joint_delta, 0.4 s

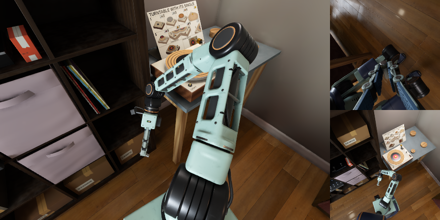R joints 54 58 48 114 -21 58 -51, 334 13 735, -42 46 -78, 70 -39 -61, 15. Torso joints 257. Base. Head -29 48. Camera -11 96 1392, 58 -33 -74, -49 -87 0

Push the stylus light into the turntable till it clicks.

R722489575477599553371493 B500500500
